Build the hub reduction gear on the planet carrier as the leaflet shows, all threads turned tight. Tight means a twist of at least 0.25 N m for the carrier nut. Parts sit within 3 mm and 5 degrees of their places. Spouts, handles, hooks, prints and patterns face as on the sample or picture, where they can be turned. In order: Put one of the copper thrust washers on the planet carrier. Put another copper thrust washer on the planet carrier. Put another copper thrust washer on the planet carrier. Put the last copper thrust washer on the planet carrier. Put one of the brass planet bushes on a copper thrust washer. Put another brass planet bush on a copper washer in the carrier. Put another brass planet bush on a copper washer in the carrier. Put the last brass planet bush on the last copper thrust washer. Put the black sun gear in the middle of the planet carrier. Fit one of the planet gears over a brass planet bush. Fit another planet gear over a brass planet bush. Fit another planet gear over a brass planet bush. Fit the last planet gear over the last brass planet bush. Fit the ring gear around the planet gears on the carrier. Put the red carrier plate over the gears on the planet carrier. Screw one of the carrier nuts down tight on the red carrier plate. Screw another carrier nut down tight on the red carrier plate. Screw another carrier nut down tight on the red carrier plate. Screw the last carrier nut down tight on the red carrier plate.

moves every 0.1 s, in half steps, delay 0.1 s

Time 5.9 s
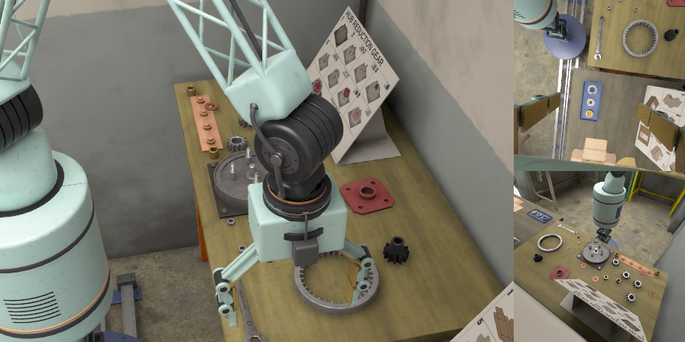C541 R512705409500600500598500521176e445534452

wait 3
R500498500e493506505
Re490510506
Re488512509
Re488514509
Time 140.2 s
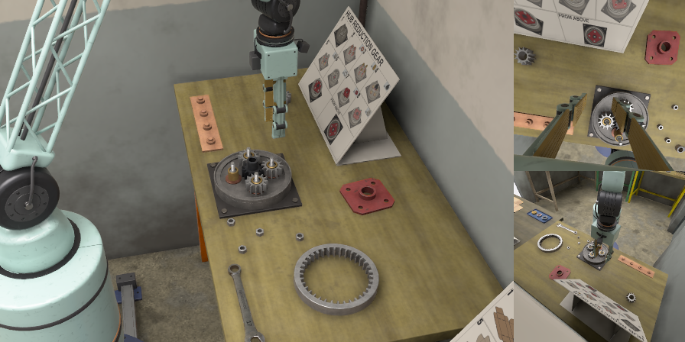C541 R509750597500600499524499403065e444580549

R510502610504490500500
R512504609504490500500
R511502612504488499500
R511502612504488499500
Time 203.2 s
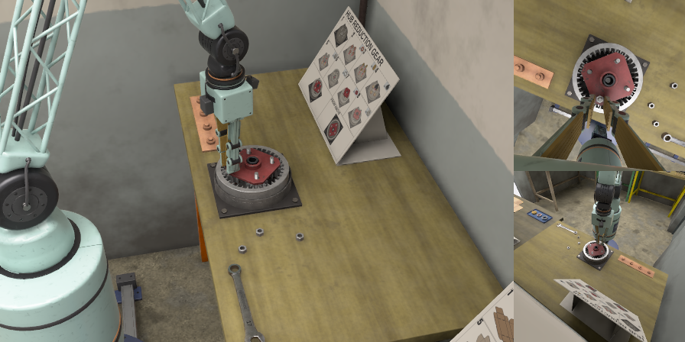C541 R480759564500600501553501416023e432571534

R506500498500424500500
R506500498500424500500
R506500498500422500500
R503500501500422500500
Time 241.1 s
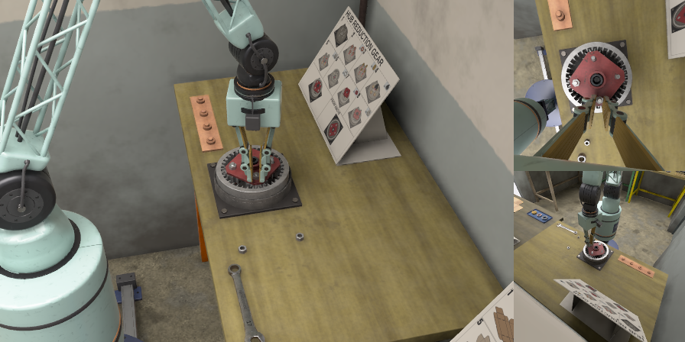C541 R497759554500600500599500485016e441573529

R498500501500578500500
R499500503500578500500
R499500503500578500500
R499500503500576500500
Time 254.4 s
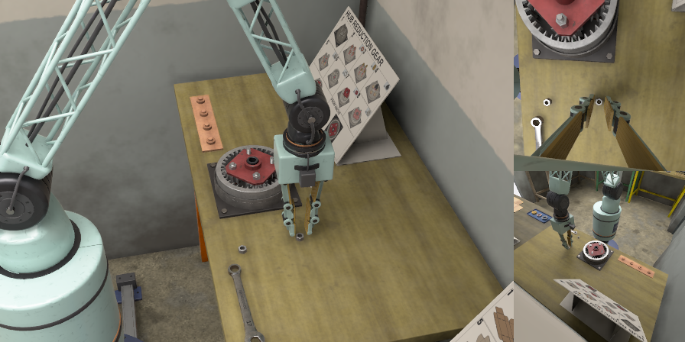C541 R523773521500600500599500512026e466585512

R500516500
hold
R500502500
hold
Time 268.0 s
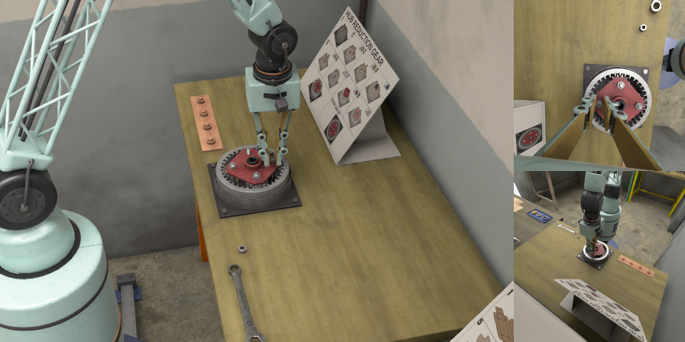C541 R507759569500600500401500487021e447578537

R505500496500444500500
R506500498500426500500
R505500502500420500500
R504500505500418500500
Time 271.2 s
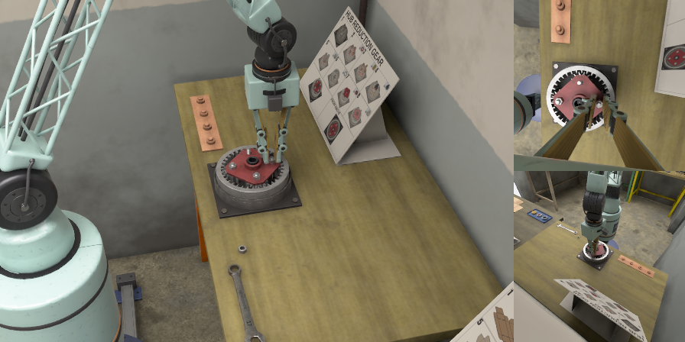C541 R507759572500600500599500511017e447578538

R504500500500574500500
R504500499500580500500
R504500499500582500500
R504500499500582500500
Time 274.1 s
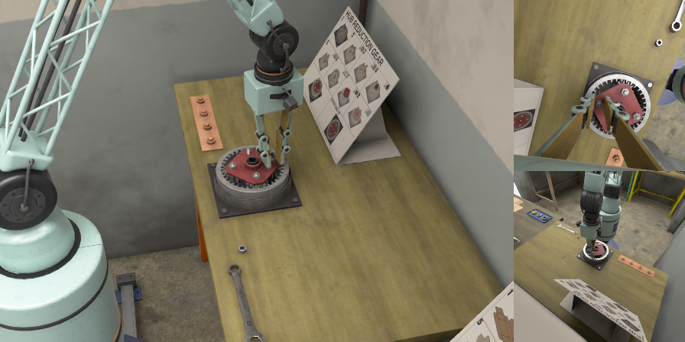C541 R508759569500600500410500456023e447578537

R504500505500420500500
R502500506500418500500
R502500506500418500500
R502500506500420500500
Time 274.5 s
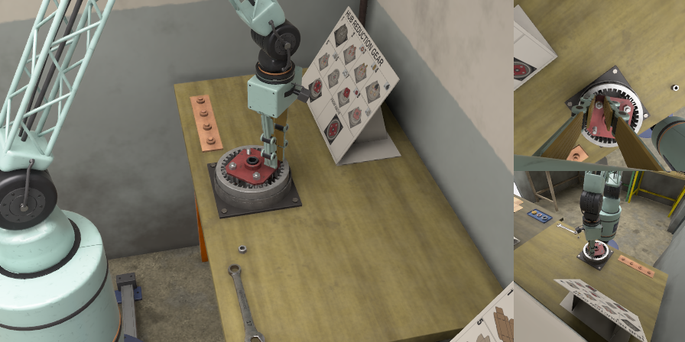C541 R509759569500600500454500411023e448579537

R502500506500420500500
R501500504500418500500
R500500504500418500500
R498500505500420500500
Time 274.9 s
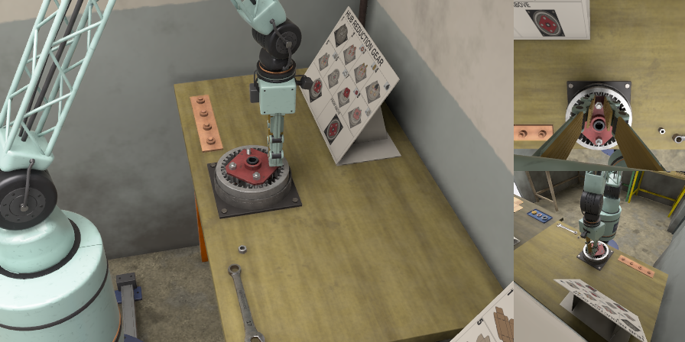C541 R509759571500600500515500401023e448579538

R498500505500420500500
R497500503500420500500
R497500503500420500500
R495500504500418500500
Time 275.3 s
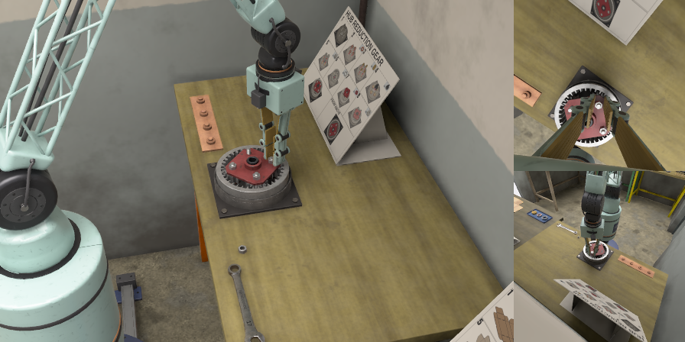C541 R508759572500600500570500428023e448579538

R495500504500418500500
R494500502500420500500
R496500500500420500500
R495500498500424500500
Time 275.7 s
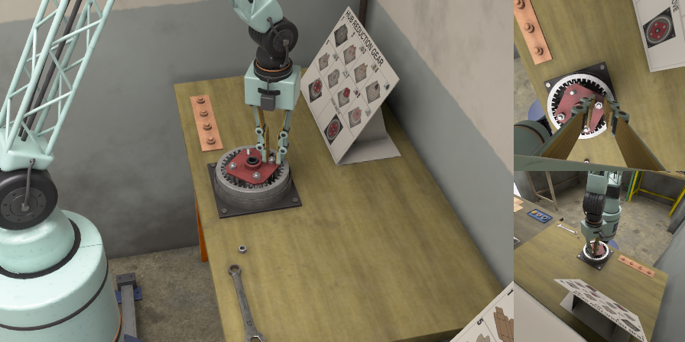C541 R507759572500600500599500483023e447579539

R497500497500450500500
hold
R500500500500498500500
R500500500
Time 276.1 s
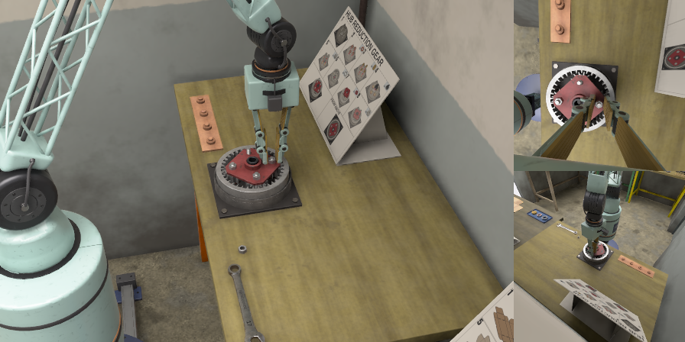C541 R507759572500600500599500514023e447578538

R500500500500500500486
hold
hold
hold
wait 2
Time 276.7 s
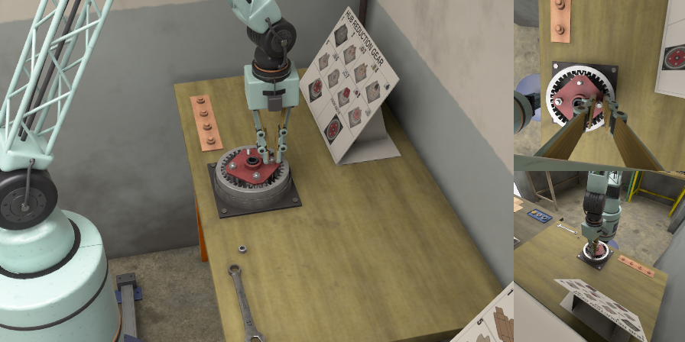C541 R507759572500600500599500514017e447578538

hold
hold
R500500500500502500500
R502500499500528500500
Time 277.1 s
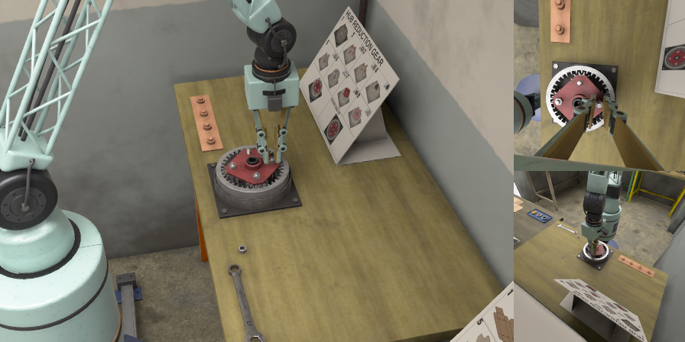C541 R507759572500600500599500513016e447578538

R504500499500562500500
R504500499500578500500
R504500499500582500500
R504500499500582500500
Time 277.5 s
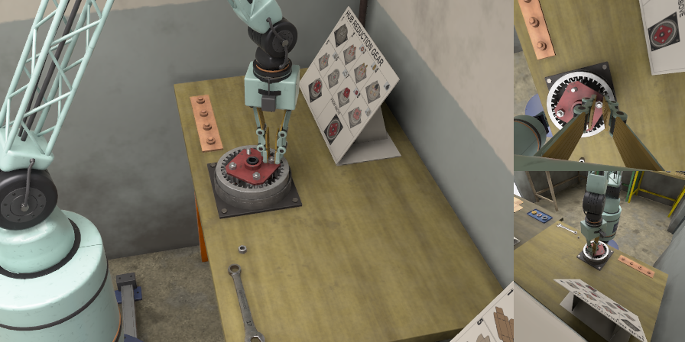C541 R507759572500600500597500475016e447579538

R503500497500580500500
R503500497500580500500
R503500497500582500500
R500500496500582500500
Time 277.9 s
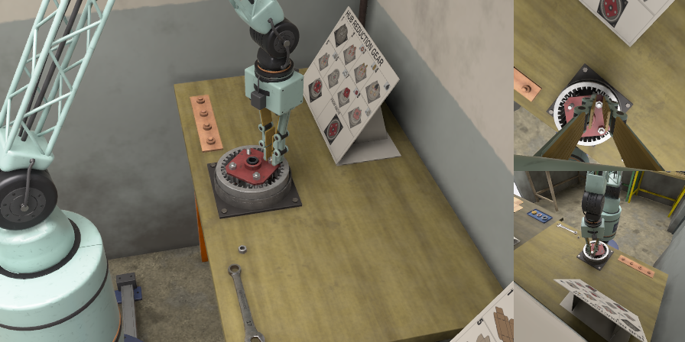C541 R508759571500600500563500423016e448579538

R500500496500580500500
R500500496500580500500
R500500496500582500500
R499500496500582500500
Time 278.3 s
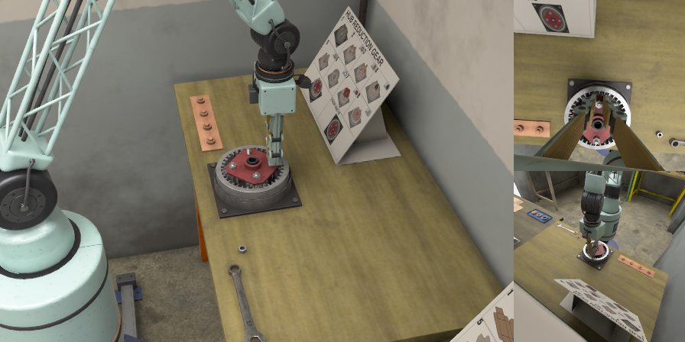C541 R508759570500600500506500400016e448579538

R499500496500580500500
R499500496500580500500
R497500497500582500500
R497500497500582500500
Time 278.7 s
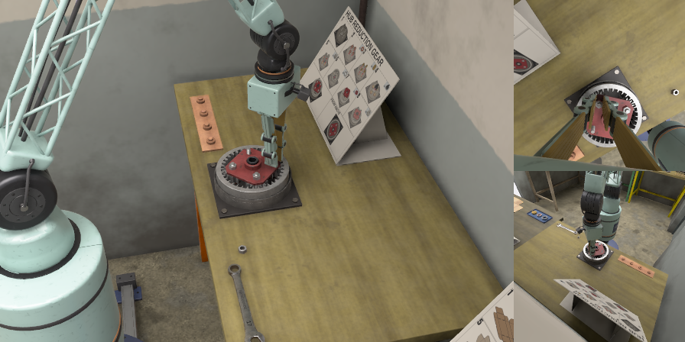C541 R508759570500600500446500416016e448579537

R497500499500580500500
R497500499500580500500
R497500499500580500500
R497500499500554500500
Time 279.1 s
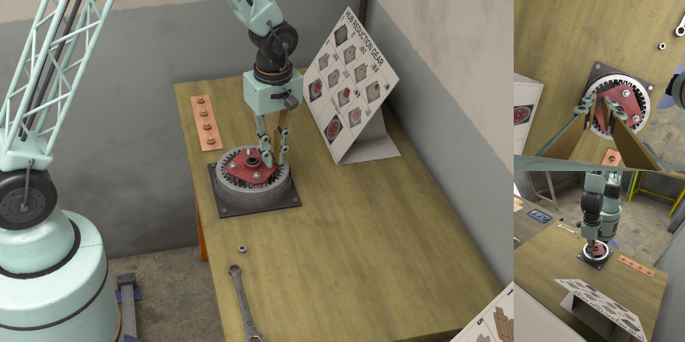C541 R507759569500600500407500464016e447578537

hold
hold
R500498500500500500510
R500498500500494500506
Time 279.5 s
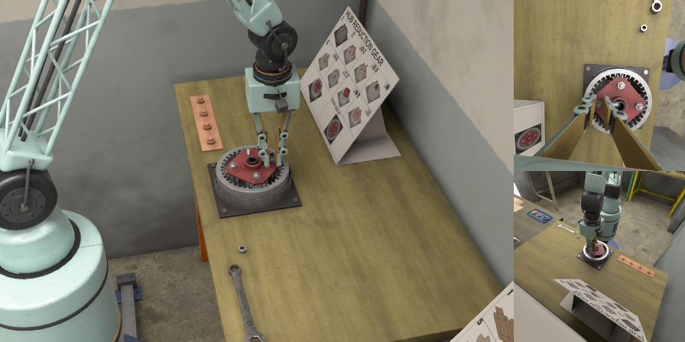C541 R507759569500600500401500487016e447578537

R504498499500464500500
R506500498500436500500
R506502500500422500500
R505500502500420500500
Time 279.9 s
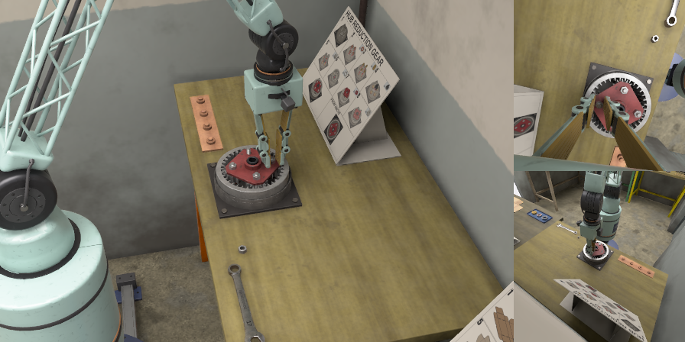C541 R508759569500600500407500462022e447578537

R503500503500420500500
R501500504500418500500
R502500506500418500500
R502500506500420500500
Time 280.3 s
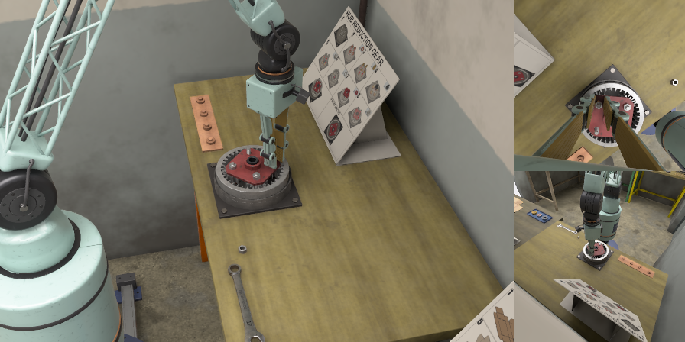C541 R508759569500600500447500415022e448579537

R502500506500420500500
R500500506500418500500
R500500504500418500500
R500500504500420500500
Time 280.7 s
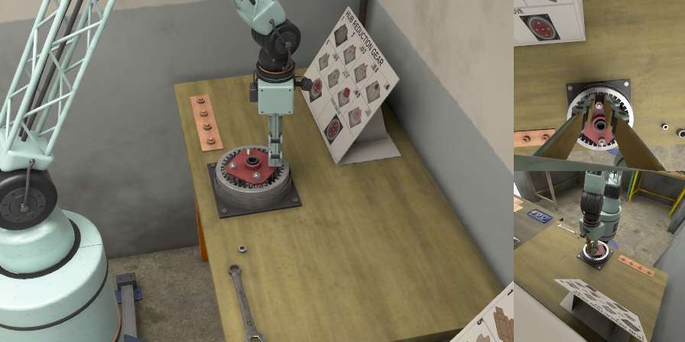C541 R509759571500600500507500400022e448579538

R498500505500420500500
R495500504500418500500
R495500504500418500500
R497500503500420500500
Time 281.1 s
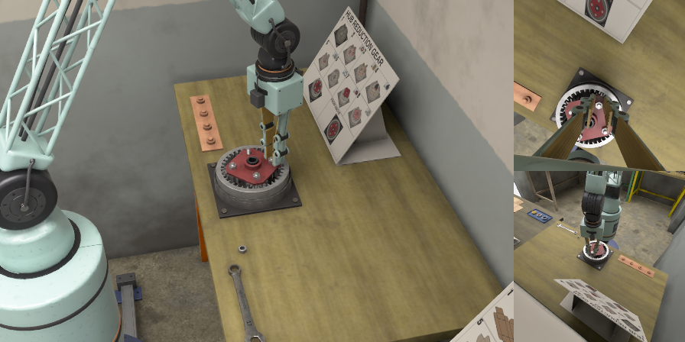C541 R508759572500600500565500424022e448579538

R497500503500420500500
R494500502500420500500
R493500498500420500500
R494500496500424500500
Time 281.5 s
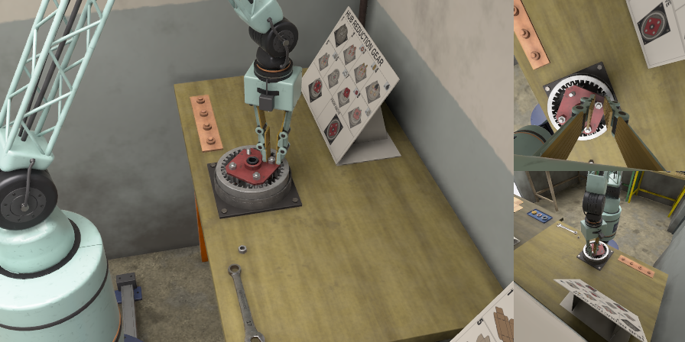C541 R507759572500600500597500476022e447579539

R499500496500450500500
R500500500500482500500
hold
hold
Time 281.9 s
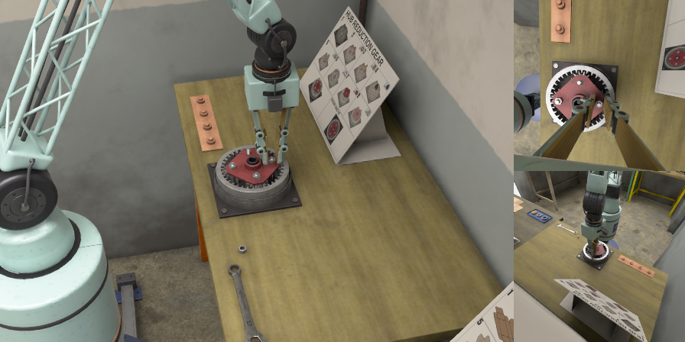C541 R507759572500600500599500514022e447578538

R500500500500500500486
hold
hold
hold
hold
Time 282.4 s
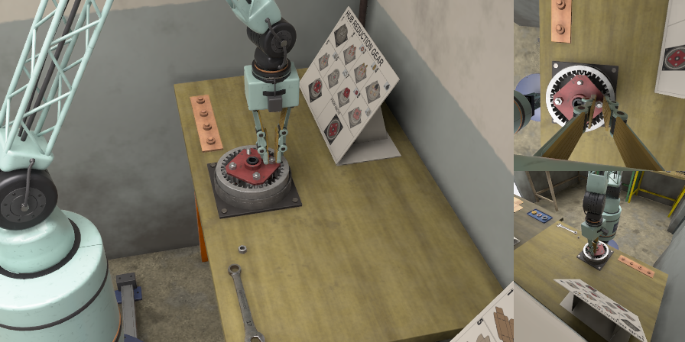C541 R507759572500600500599500514017e447578538

hold
R500500500500504500500
R502500499500528500500
R504500499500560500500
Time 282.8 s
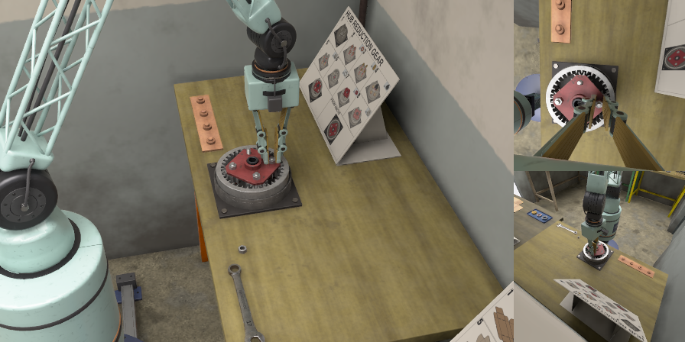C541 R507759572500600500599500513016e447578538

R504500499500578500500
R504500499500582500500
R504500499500582500500
R503500497500582500500
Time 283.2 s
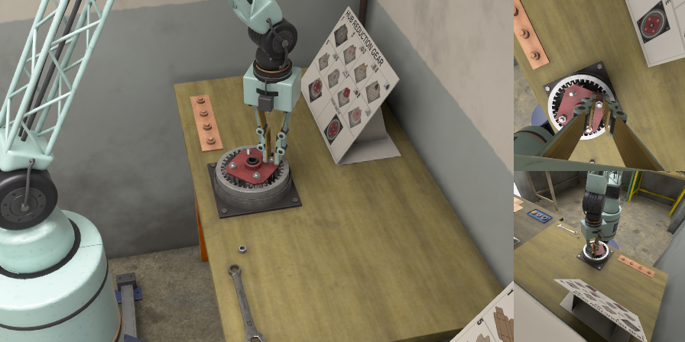C541 R507759572500600500592500460016e447579538

R503500497500580500500
R503498497500580500500
R503498497500582500500
R500498496500582500500
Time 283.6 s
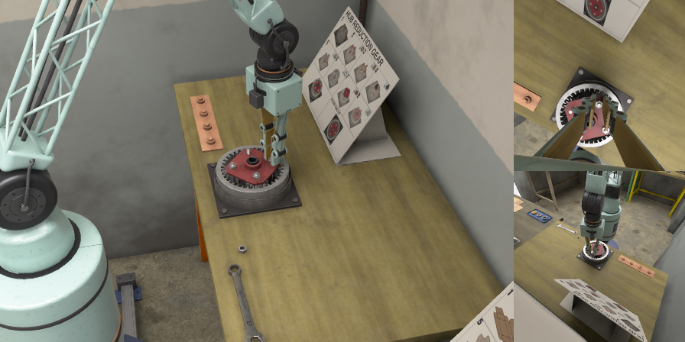C541 R508759571500600500551500414016e448579538

R500498496500582500500
R500498496500582500500
R499498496500580500500
R499498496500580500500
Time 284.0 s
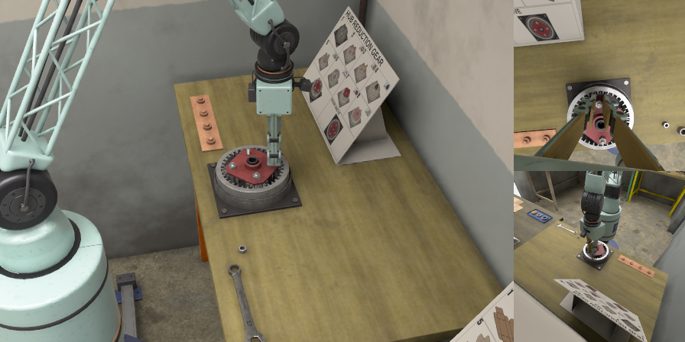C541 R508759570500600500489500401016e448579538

R499498496501582502500
R499498496501582502500
R497498497500580500500
R497498499500580500500
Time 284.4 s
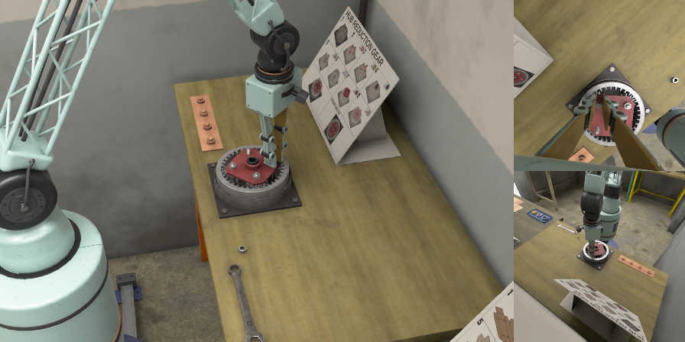C541 R508759569500600500433500426016e448579537

R497498499500580500500
R497498499500578500500
R498498501500554500500
hold
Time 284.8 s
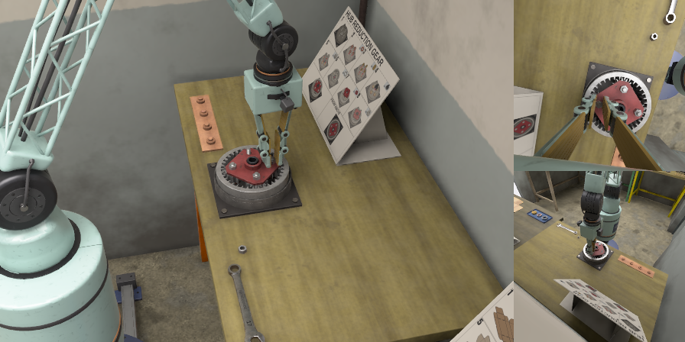C541 R507759569500600500402500478016e447578537

R500498500500504500500
hold
hold
hold
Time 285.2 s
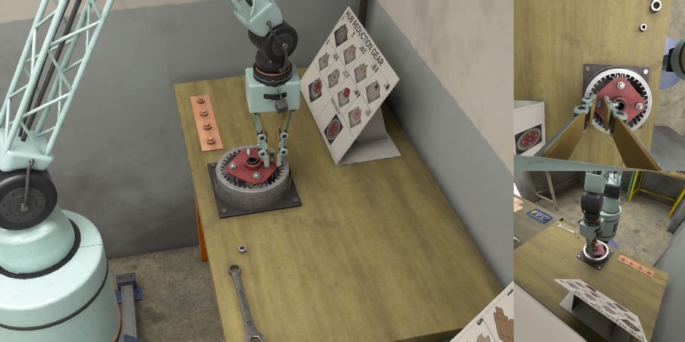C541 R507759569500600500401500488016e447578537

hold
hold
R500496500
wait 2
R500496500500498500510
R500496500500492500506
R504496499500466500500
R506498498500438500500
R506500498500424500500
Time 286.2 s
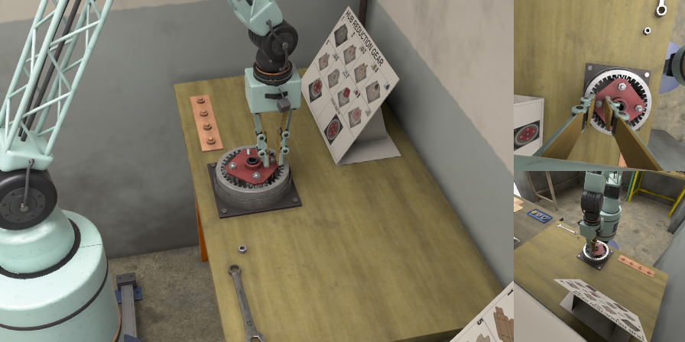C541 R507759569500600500403500476022e447578537

R503500501500420500500
R503500503500418500500
R504502505500418500500
R504500505500418500500
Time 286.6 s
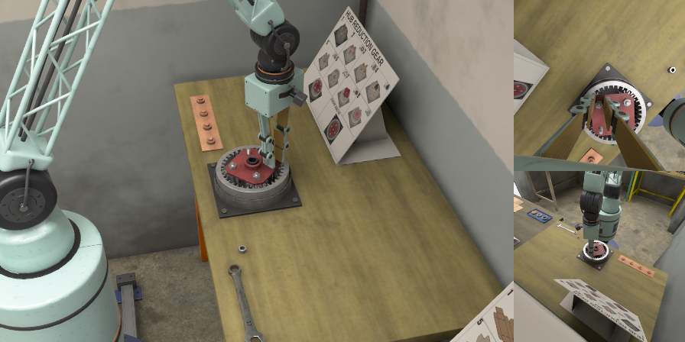C541 R508759569500600500434500425022e448578537

R502500506500418500500
R500500506500420500500
R500500506500420500500
R500500504500420500500
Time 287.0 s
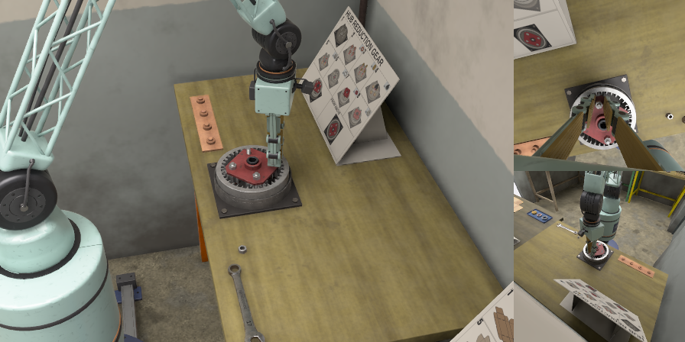C541 R509759570500600500491500400022e448579537

R500500504500420500500
R498500505500418500500
R496500506500418500500
R495500504500420500500
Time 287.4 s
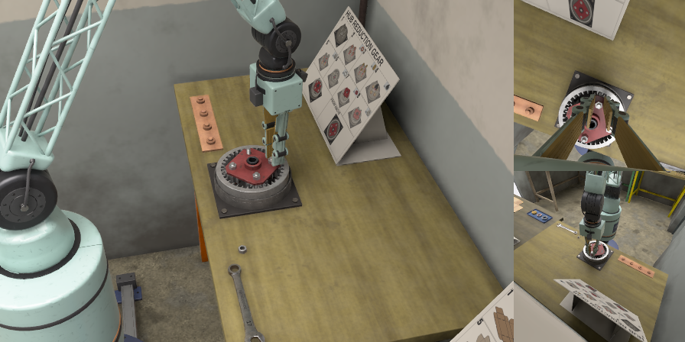C541 R509759571500600500551500414022e448579538

R496500501500420500500
R496500501500418500500
R494500502500418500500
R494498500500420500500
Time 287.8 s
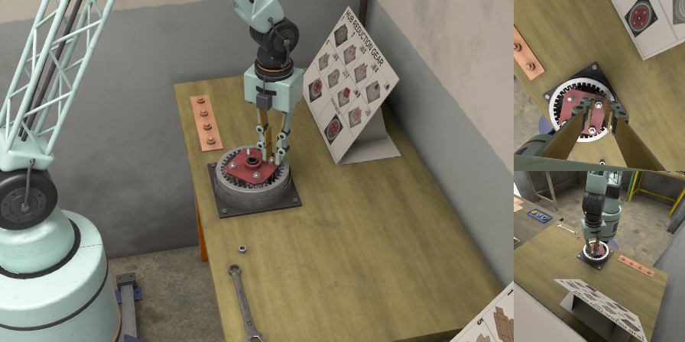C541 R508759572500600500592500461022e447579539

R495500498500426500500
R497500497500450500500
hold
hold
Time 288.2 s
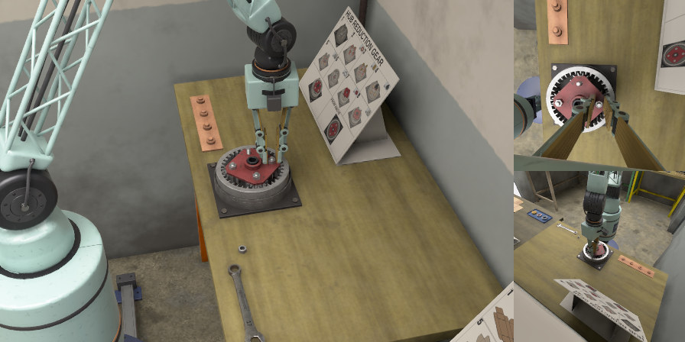C541 R507759572500600500599500512023e447578538

hold
R500500500500500500500
R500500500500500500486
hold
hold
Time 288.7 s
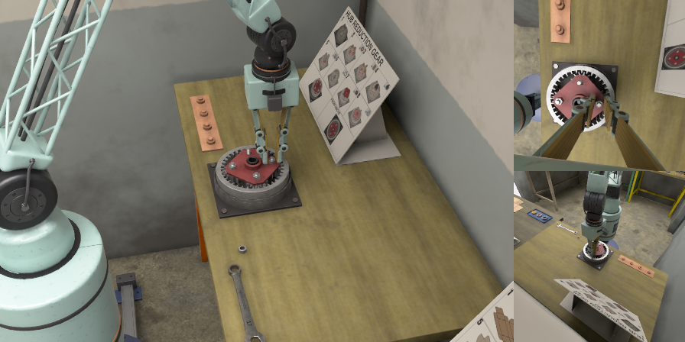C541 R507759572500600500599500513023e446578538

hold
hold
hold
hold
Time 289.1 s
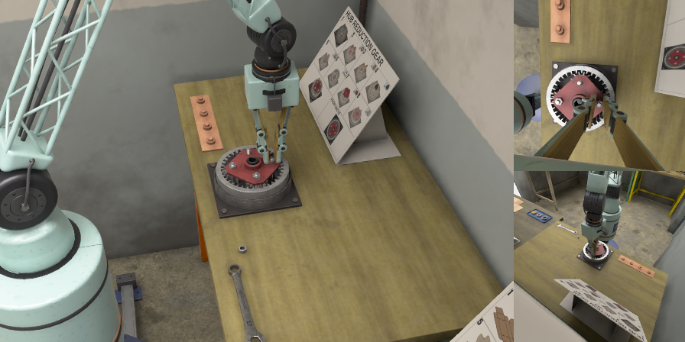C541 R507759572500600500599500513017e447578538

hold
R500500500500502500500
R502500499500528500500
R504502500500560500500
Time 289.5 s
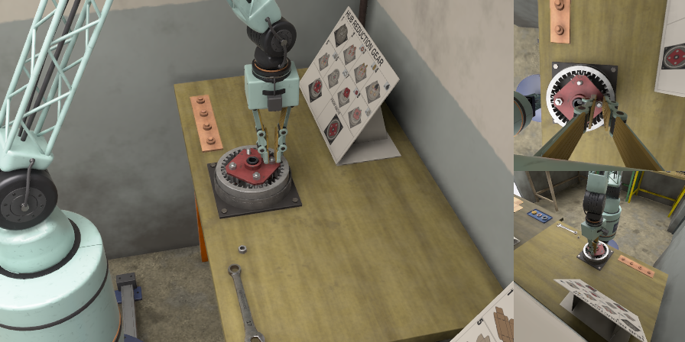C541 R507759572500600500600500510016e447578538

R504502500500568500500
R504502499500560500500
R504502499500554500500
R504502499500554500500
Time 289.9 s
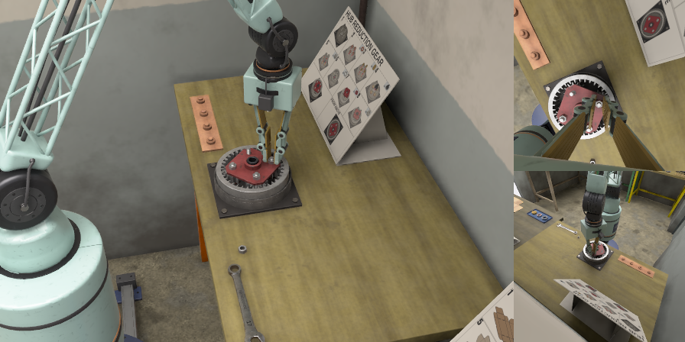C541 R507759572500600500593500462016e447579538

R504502499500554500500
R504502499500552500500
R502502499500552500500
R501502497500554500500
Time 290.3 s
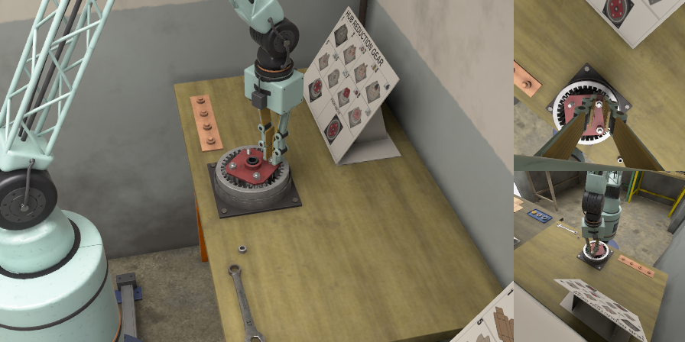C541 R508759571500600500570500429016e447579538

R501502497500554500500
R501502497500554500500
R501502497500554500500
R501502497500554500500
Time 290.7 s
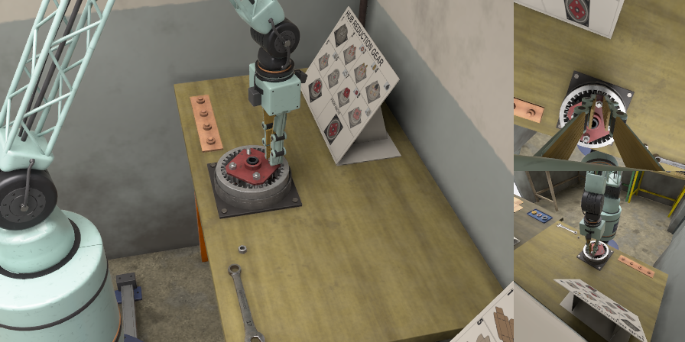C541 R508759571500600500535500406016e448579538

R501502497500554500500
R501502497500554500500
R501502497500544500500
R500502500500530500500
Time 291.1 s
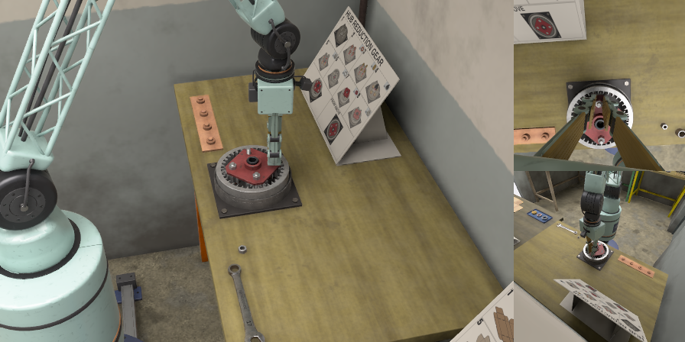C541 R508759570500600500497500400016e448579537

R500502500500522500500
R500502500500520500500
R500502500500520500500
R500500500500520500500
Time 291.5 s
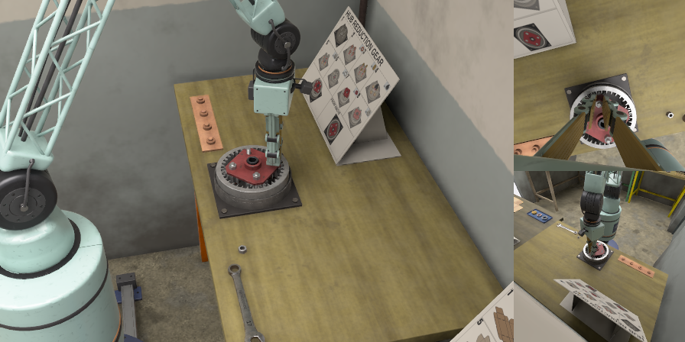C541 R508759570500600500481500402016e448579537

R500500500500520500500
R500500500500520500500
R500500500500520500500
R500500500500522500500
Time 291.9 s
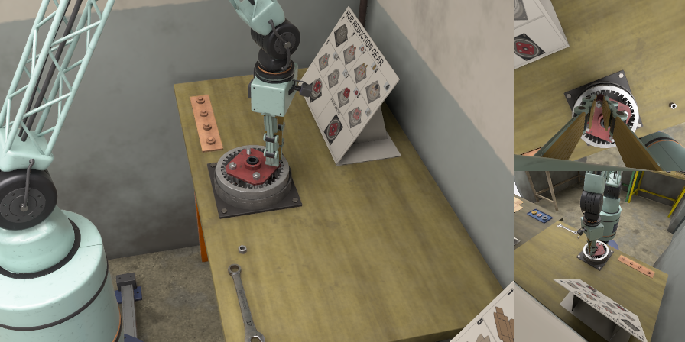C541 R508759570500600500468500405016e448579537

R500500500500494500500
hold
hold
hold
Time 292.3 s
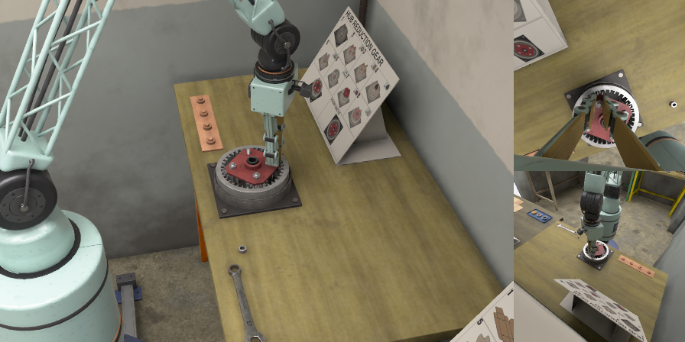C541 R508759570500600500468500405016e448579537

hold
R500500500500516500500
R499502498500534500500
R499502498500546500500
R497502499500548500500
